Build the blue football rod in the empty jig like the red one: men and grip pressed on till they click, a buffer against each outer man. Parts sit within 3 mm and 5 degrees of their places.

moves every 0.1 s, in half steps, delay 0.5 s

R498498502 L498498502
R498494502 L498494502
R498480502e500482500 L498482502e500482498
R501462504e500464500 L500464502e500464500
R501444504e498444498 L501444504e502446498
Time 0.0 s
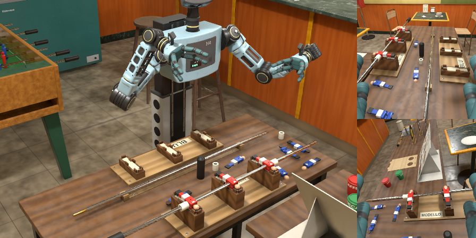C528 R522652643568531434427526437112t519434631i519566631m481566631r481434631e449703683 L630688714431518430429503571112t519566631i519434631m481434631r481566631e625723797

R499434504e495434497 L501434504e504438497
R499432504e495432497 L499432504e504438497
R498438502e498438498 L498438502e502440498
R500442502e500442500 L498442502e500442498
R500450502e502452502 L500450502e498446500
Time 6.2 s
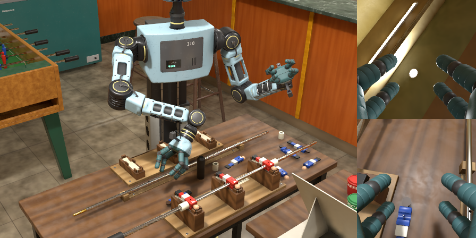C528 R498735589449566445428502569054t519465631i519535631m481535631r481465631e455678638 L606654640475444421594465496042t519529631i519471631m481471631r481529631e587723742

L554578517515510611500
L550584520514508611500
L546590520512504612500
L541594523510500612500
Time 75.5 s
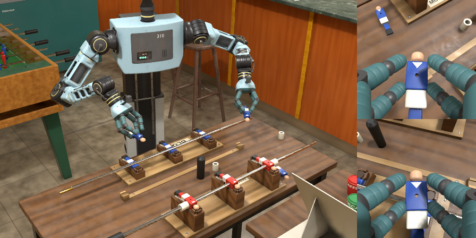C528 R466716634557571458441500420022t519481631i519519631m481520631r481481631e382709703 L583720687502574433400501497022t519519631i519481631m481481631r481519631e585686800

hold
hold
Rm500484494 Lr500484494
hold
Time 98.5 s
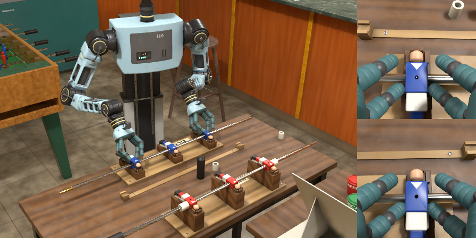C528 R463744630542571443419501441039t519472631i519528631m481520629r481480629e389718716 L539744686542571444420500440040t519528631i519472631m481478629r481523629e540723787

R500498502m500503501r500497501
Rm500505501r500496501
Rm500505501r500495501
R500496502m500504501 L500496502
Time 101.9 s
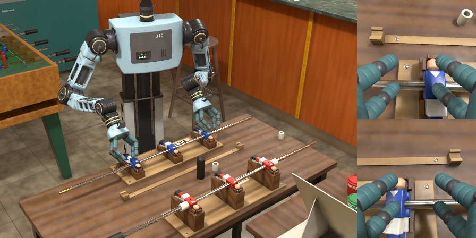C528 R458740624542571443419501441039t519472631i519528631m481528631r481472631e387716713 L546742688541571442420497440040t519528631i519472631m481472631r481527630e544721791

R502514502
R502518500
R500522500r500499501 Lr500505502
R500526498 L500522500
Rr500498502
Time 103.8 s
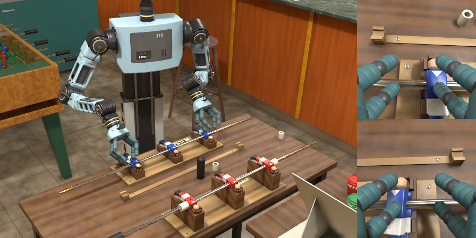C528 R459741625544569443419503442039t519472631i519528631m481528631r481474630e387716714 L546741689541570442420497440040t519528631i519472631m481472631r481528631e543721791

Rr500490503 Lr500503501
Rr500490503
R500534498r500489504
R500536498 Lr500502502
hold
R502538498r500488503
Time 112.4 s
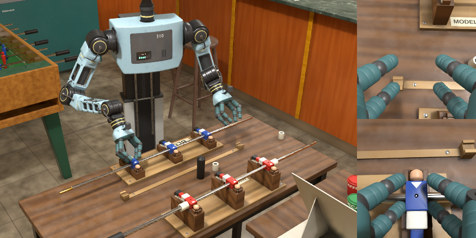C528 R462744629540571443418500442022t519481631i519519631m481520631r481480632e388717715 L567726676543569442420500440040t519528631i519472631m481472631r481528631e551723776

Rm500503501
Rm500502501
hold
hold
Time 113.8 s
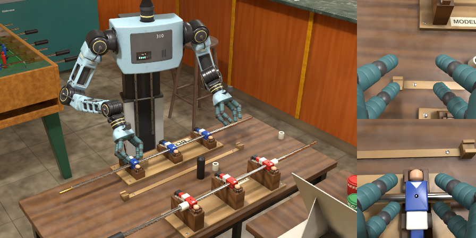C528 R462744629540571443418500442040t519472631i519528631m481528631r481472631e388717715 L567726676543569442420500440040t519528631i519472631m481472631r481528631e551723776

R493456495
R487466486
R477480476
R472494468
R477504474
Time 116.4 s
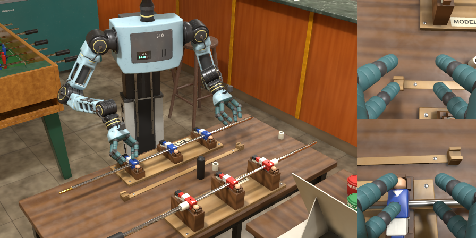C528 R458741624541571442418501442040t519472631i519528631m481528631r481473630e387716713 L567726676543569442420500440040t519528631i519472631m481472631r481528631e551723775

R496526499
hold
Rr500495503
hold
R498526500
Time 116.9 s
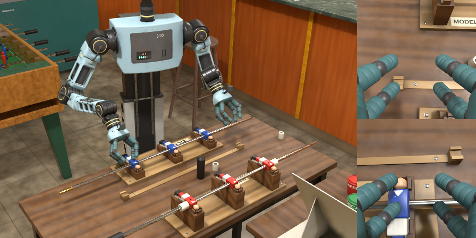C528 R458742624542571443418502443040t519472631i519528631m481528631r481473630e387716713 L567726677543569442420499440040t519528631i519472631m481472631r481528631e551723775

Rr500494502
hold
R498522498 L501500496
R498514498r500493502 L505500495
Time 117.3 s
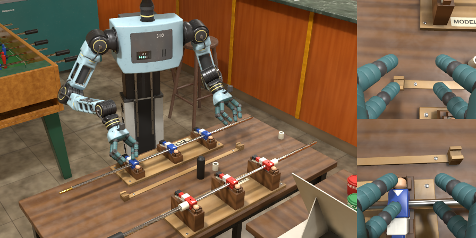C528 R458742624542570443418502443040t519472631i519528631m481528631r481473631e386716713 L567726677543569442420499440040t519528631i519472631m481472631r481528631e551723775

R496500501 L511500494500500498500
R496478501r500493502e494492491 L513498494
R489454504499500504500r500493502e486488488 L511498496
R477428508498502500500r500496501e476480490
R458414517500504498500r500502499 L505498503
R437410523499504496500r500504498
R432422526499504496500r500504498
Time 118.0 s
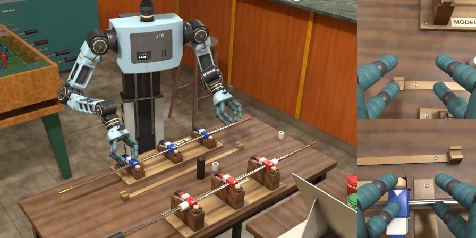C528 R458742624542571443418502443040t519472631i519528631m481528631r481473631e387716712 L568726676543569442420499440040t519528631i519472631m481472631r481528631e551723775

R439440525499504496500
R456460518
hold
R491490506 L500500502
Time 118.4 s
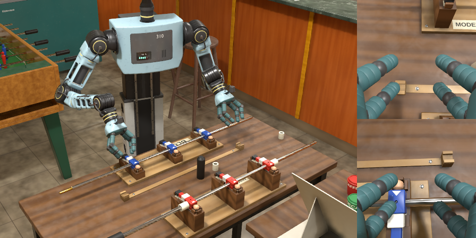C528 R456735624540571443418501443040t519472631i519528631m481528631r481467633e383713711 L569726675543569442420500440040t519528631i519472631m481472631r481528631e552723775

hold
hold
hold
B502497504
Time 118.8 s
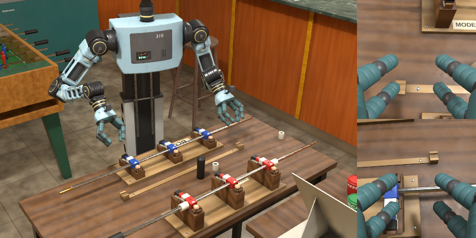C528 R445722628541570442416503445040t519472631i519528631m481528631r481472631e376709715 L570726675544569442420500440040t519528631i519472631m481472631r481528631e552723775

B509489514
R498500500 B519477529
B529466544
B537459555
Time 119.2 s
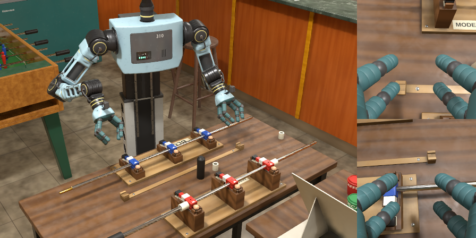C528 R444721629541570441416503445040t519472631i519528631m481528631r481472631e375709716 L570726675544569442420500440040t519528631i519472631m481472631r481528631e552723775

B541455560
B540455560
B536458555
B530466546
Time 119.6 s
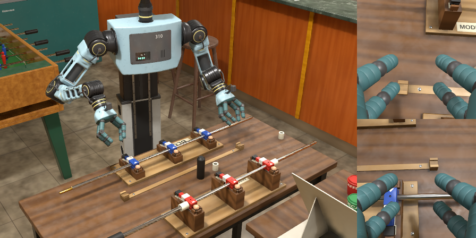C528 R447720625543570443418502442040t519472631i519528631m481528631r481472631e374709708 L571726676545569443422499437040t519528631i519472631m481472631r481528631e549723774

B522476533
B511488517
hold
hold
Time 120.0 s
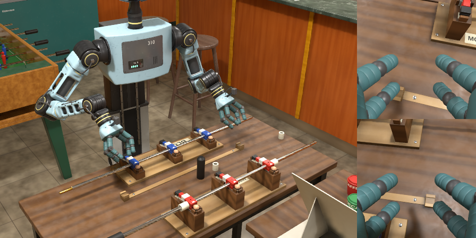C528 R460721597553570452431503428040t519472631i519528631m481528631r481472631e374709672 L572726670555569453435500424040t519528631i519472631m481472631r481528631e535723765

hold
hold
hold
hold
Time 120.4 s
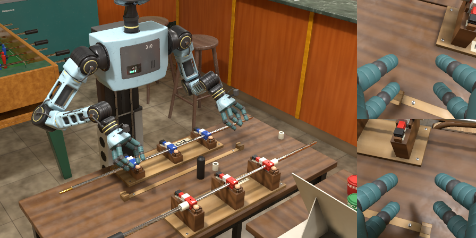C528 R468722586556570457437503423040t519472631i519528631m481528631r481472631e377709650 L574726668559569458442500419040t519528631i519472631m481472631r481528631e527722760

hold
hold
hold
hold
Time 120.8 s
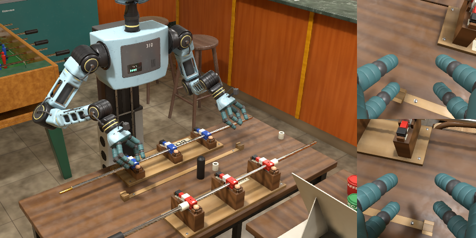C528 R468721588556570456436503423040t519472631i519528631m481528631r481472631e377709650 L574726670559569458441500419040t519528631i519472631m481472631r481528631e528723760

hold
R498490502t500499500i500501500m500501500r500499500 L509506503t500501500i500499500m500499500r500501500
R497478505 L519514507502502500500
R497450507502502498500 L545532514504506499500
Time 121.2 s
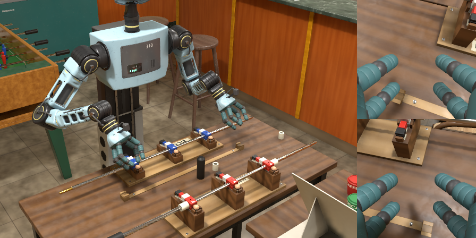C528 R468721587556570456436503423040t519472631i519528631m481528631r481472631e377709650 L574726669559569458441500419040t519528631i519472631m481472631r481528631e528723760

R503422508504502497500i500501500 L569550522504508497500
R516392507507504495500 L598562538504510497500e527476550
R532374511511504492500 L615566551502508498500e530470558
R557372524514506489500 L627558565497506496500e533466559
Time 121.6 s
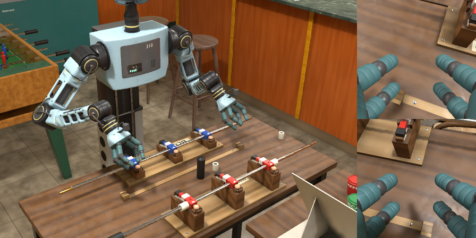C528 R468721587556570456436503423040t519472631i519528631m481528631r481472631e377709650 L574726669559569458441500419040t519528631i519472631m481472631r481528631e528723760

R579382543516506489500 L631548574495502495500e528466558
R597404564516504489500 L631536585493500493500e526466554
R610426582515500491500 L629528589490496492500e523466549
R617452597513496492500 L625520590488494490500
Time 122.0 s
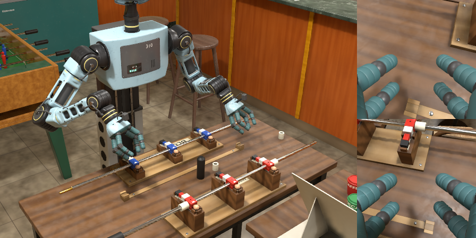C528 R469708588557570457435506424042t519471631i519529631m481529631r481471631e378707645 L586734673558569457438503422041t519529631i519472631m481471631r481529631e530721764

R620470607509494492500 L617518587486494488500
R619492613503490493500 L601518578488494488500
R619506613499488494500 L582520565490494490500
R619526609493486495500 L555520547492494491500
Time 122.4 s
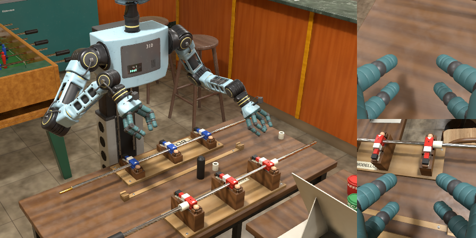C528 R481690595560571461433516427042t519471631i519529631m481529631r481471631e391703630 L606742684558567454436502423041t519529631i519471631m481471631r481529631e535715773

R620542603489484496500 L533518529
R616564593485482495500e566518529
R612580584481480495500e548520532 L503504506
R604602571479480496500e528524534
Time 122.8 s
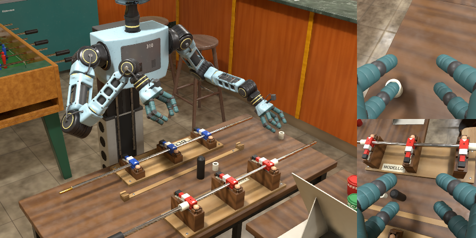C528 R501686611563570466436521426042t519471631i519529631m481529631r481471631e412702623 L625745697563561451439500421041t519529631i519471631m481471631r481529631e538711779

R594618561479480496500e519528537
R583634546479482496500e507532537
R573642534481484495500e500532536
R563648523483486495500e498530535
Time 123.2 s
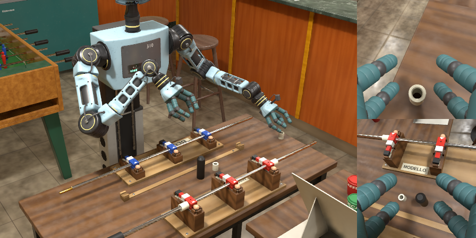C528 R520693627566567467442518420042t519471631i519529631m481529631r481471631e427704626 L631748701566557451440500420041t519529631i519471631m481471631r481529631e539710780

R553650513485488497500e498526535
R544640507489490498500e500522533
R533624502491490497500e503518530
R524600500e505516526
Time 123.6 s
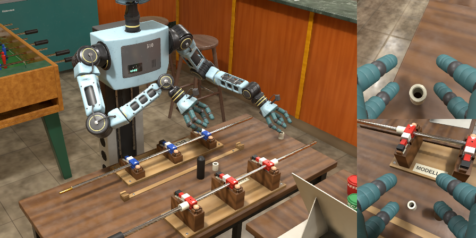C528 R536711636570562466450508414042t519471631i519529631m481529631r481471631e431708631 L631748702566557451441500420041t519529631i519471631m481471631r481529631e538710780

R516580497496496499500e506512521
R510558498
R504540499498498500500 L498498500
R502522500
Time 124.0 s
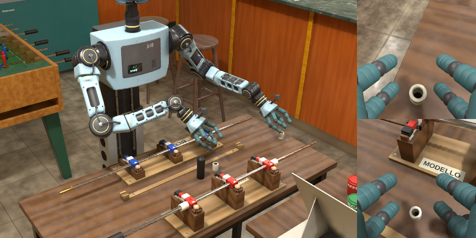C528 R545731638573559465455503411042t519471631i519529631m481529631r481471631e432712637 L631748702566557451441500420041t519529631i519471631m481471631r481529631e538710780

hold
hold
hold
hold
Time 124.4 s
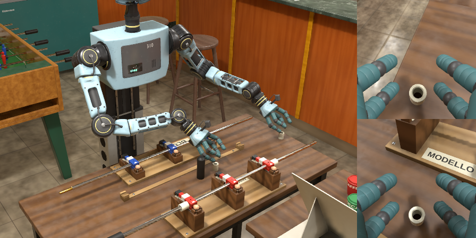C528 R549746637574558465457500410042t519471631i519529631m481529631r481471631e433714640 L631748702566557451440500420041t519529631i519471631m481471631r481529631e538710780

hold
hold
R496498499 L496496499
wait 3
L496498501
hold
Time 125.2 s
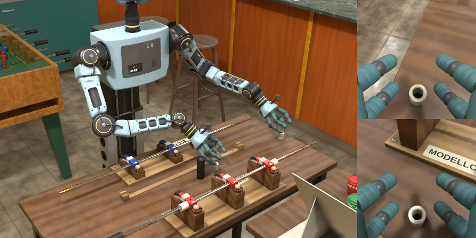C528 R549748637574558466458500409042t519471631i519529631m481529631r481471631e433714641 L631748702566557451440500420041t519529631i519471631m481471631r481529631e538710780

hold
R494508501 L496506499
R492518503 L496516499
R492530503 L496530499e499506492
R494536503 L496536499e499506492
R494534503 L496534501
R496528503 L496528501
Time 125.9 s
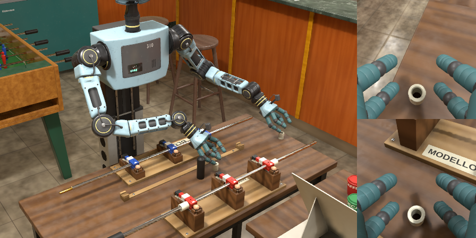C528 R549748637574558466458500409042t519471631i519529631m481529631r481471631e433714641 L631748701566557451440500420041t519529631i519471631m481471631r481529631e538710780

R496516501
hold
hold
hold
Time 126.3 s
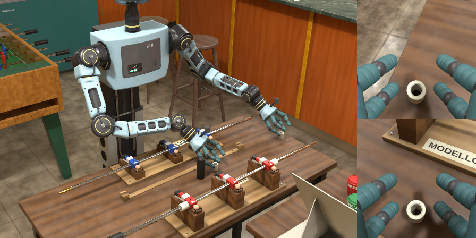C528 R548753638574558466458500409042t519471631i519529631m481529631r481471631e432715642 L631753701566557451440500420041t519529631i519471631m481471631r481529631e538711779

R498500500
L498498500
Rt500511500i500489500m500489500r500511500 Lt500489500i500511500m500511500r500489500
Rt500509498i500487497m500487497r500513497 Lt500491498i500513497m500514496r500486496
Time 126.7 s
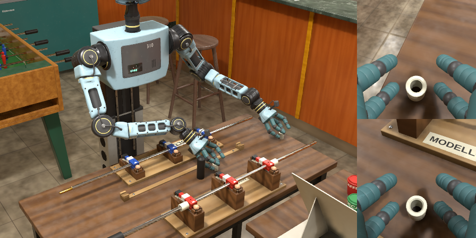C528 R548756638574557466458500409042t519471631i519529631m481529631r481471631e432716643 L630756701566557451440500420041t519529631i519471631m481471631r481529631e537711778

Rt500504500i500497500m500497500r500503500 Lt500497500i500503500m500504500r500496500
Rt500504500i500496500m500496500r500504500 Lt500496500i500504500m500504500r500496500
Rm500498501r500502501 Lt500491498i500514496m500514496r500485496
Rr500503501 Lt500477490i500534483m500534482r500466482
Rt500507498i500490497m500489497r500510497 Lt500470482i500543468m500545467r500455466
Rt500517492i500474487m500473487r500527487 Lt500482489i500526481m500539473r500460473
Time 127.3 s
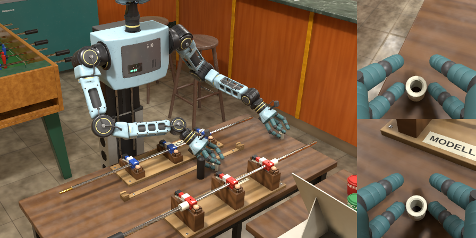C528 R548756638574558466458500409027t519479631i519522631m481522631r481478630e432716643 L631756701566557451440500420027t519522631i519479630m481479631r481522631e538711778

R496494501t500499500i500501501m500499500r500502500 L498494500t500510505i500484507m500499501r500501501
R496486501 L498486500t500511506i500483508m500499502r500501502
R492472503502502498500m500500501r500501501 L503472504500498502500i500483507m500499502r500501502
R485452509504502497500e490496488 L509454506499496506500i500491503
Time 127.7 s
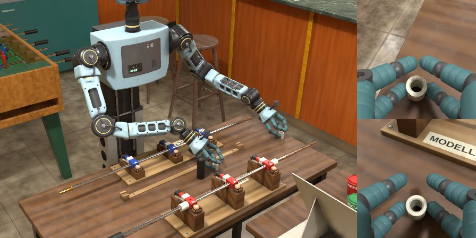C528 R548756638574558466458500409020t519482631i519519631m481519631r481480631e432716643 L631756701566557451440500420001t519511627i519493626m481483630r481517630e538711778

R466434514509506494500r500503500e473498482 L516440522497492517500
R440416519515508493500 L522434543495486531500m500502500r500498500
R410410518523514490500m500497499 L516442568492478548500m500502499r500498499
R382410513530518487500r500503499 L499460589489472563500m500503499r500497499
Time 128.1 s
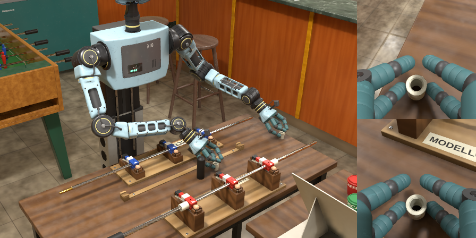C528 R548755638574558466458500409013t519485630i519514630m481519631r481481631e432716643 L631755701566557451440500420013t519516630i519487629m481481631r481519631e538711778

R362418500536522484500m500496499 L477480600484468572500t500499500i500501501e511460537
R353428481542524483500e356496511 L453498604481468578500m500503499r500497499
R354440455546528482500m500496499r500504499e349492529 L436506599478468581500i500501500
R363452425548530481500e355484540 L425508592474468582500
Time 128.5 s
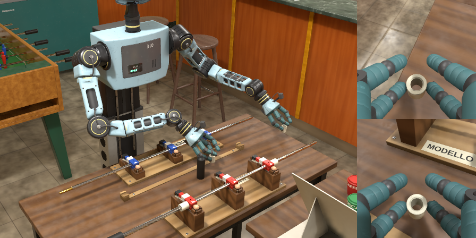C528 R543745640575557466455506411019t519483631i519517631m481519632r481481632e428716641 L634747705562563454445492417021t519519632i519482631m481481632r481519632e541708781

R371464401548530481500m500496499e365474540 L417504582469468581500m500503498r500497498
R376474384544528482500m500495499e370454525 L413496572465470577500m500504498
R372482382538524485500r500504498e372432512 L413488562460474574500r500496498
R363488390534522488500e371414517 L416478551456476571500
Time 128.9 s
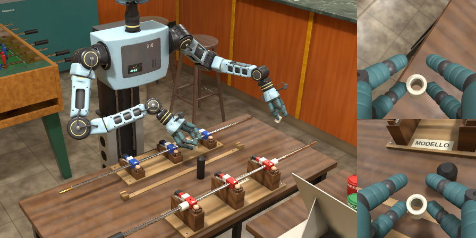C528 R522732640576558470447527420019t519483631i519517631m481519632r481481632e410716640 L630744721541580456468468411019t519518631i519482631m481481632r481519632e543701787

R352492406530520489500m500495498e370390521 L421474544455480565500m500504499
R344492424529518489500r500505498e369368531 L425474538453484557500
R338494443527518491500e381364551 L438482531459488546500
R337494460527518491500m500495498e408408599 L456490524467492534500
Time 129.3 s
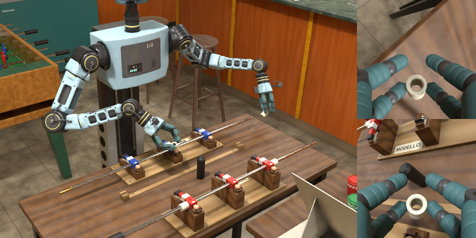C528 R501726625577558473440552439019t519483631i519517631m481519632r481481632e387713645 L617745733514583446502446416019t519518631i519483631m481482631r481519631e539701790

R332496479527518491500e444474656 L472498515479496522500m500505499r500495499
R327500496529520491500m500494498r500505499e484530700 L485500509
R324502517531522491500e525558713 L492502503495500505500
R327506534537524489500r500506499e558564701
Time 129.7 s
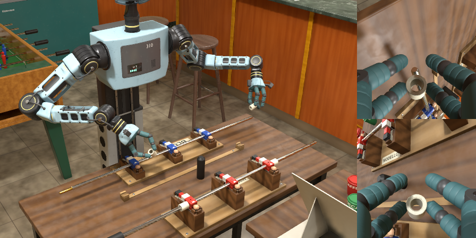C528 R478725610578558476438565456019t519483631i519517631m481518631r481482631e366697648 L604740740494569427531432433019t519518631i519483631m481482631r481518631e532703792

R330512540543526488500e579566663
R333518529549528487500e586568609 L500500500m500506498r500495499
R337524506552528487500e563556546
R340526477554528486500m500494498e522532486
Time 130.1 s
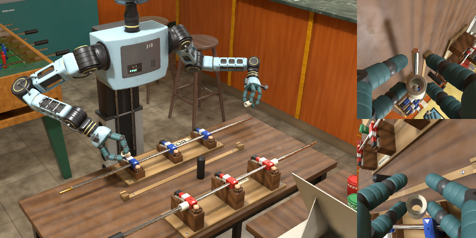C528 R452725607579558477438574473019t519483631i519517631m481518631r481481631e354688668 L599739742488558420541429443019t519518631i519483631m481482631r481518631e530705791

R343530448553528489500r500507498 Lr500494499
R347532427551528489500m500493499
R358536411547526492500
R375540402545526492500 Lr500494498
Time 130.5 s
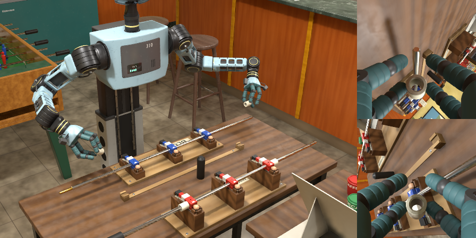C528 R425726612579558479441581499019t519483631i519517631m481518631r481482631e364698696 L599740743488558419542429443019t519518631i519483631m481482631r481518631e530705791

R399540402540524495500m500493498
R429540407532520496500 Lm500506499
R458534424522514500500 Lr500494498
R478524445514510502500
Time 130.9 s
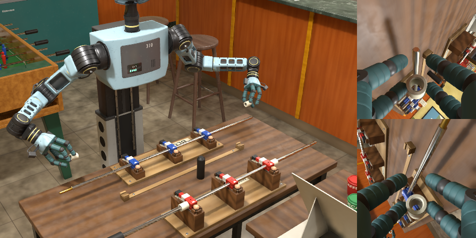C528 R401731605580557484449580530019t519483631i519517631m481518631r481482631e365702691 L599739742488558419542429443019t519518631i519483631m481482631r481518632e530705791

R490514465m500493497r500507497 Lm500507498r500494498
Rr500508497
R499502494
Rm500492497
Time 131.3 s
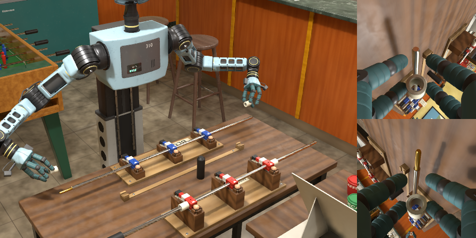C528 R386737590581557487457574552019t519483631i519517631m481518632r481482631e361699672 L599739742488558419542429443019t519518631i519483631m481482631r481518631e530705791

hold
Lm500508497
Lr500494497
Lr500493497
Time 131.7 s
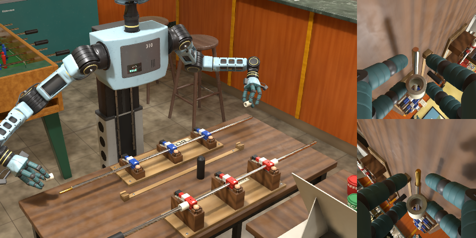C528 R384740584581558487458571557019t519483631i519517631m481518631r481482631e361698664 L599739742488558419542429443019t519518631i519483631m481482632r481518631e530705791

R502500500 L502502500
R502502502r500508498
hold
hold
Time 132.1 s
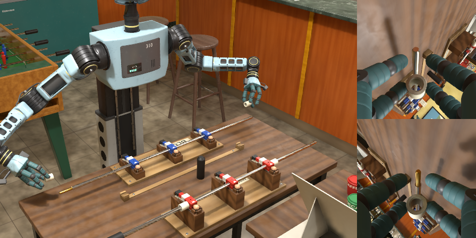C528 R384740584580558487458571557019t519483631i519517631m481518631r481482631e361698664 L599739742488558419542429443019t519518631i519483631m481482631r481518631e530705791

R500500500m500491498
L500500502
Lr500492498
Rm500491497
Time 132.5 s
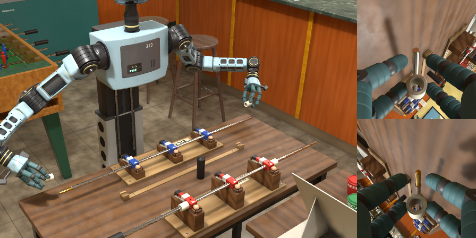C528 R384740584580558487458571557019t519483631i519517631m481518631r481482631e361698664 L599740742488558419542429443019t519518631i519483631m481482631r481518631e530705791

Rr500509497
R501506496 L504504497
R504516487502500500500 L509512492
R510532474 L520524486
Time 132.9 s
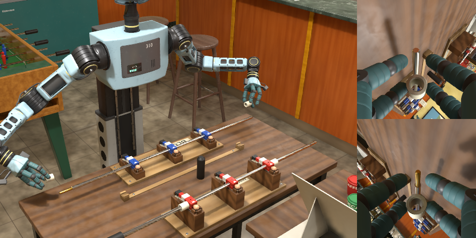C528 R384740584580558487458571557019t519483631i519517631m481518631r481482631e361698664 L599740742488558419542429443019t519518631i519483631m481482631r481518631e530705791

R513546459502500498500 L531536478
R518552452 L538542475r500491498
R520550454500500500500 L540544473
R520538466r500510497 L534540474
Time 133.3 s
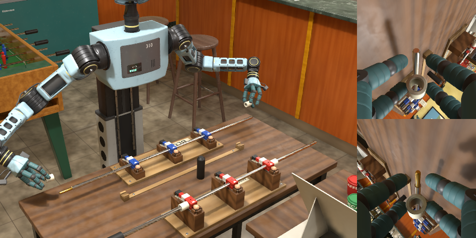C528 R384740584580558487458571557019t519483631i519517631m481518631r481482631e361698664 L599740742488558419542429443019t519518631i519483631m481482631r481518631e530705791

R517528479 L524536475502498500500
R513514492 L515528479m500508497
R508506501 L507518484
R509502506m500491496 L502510489r500492497
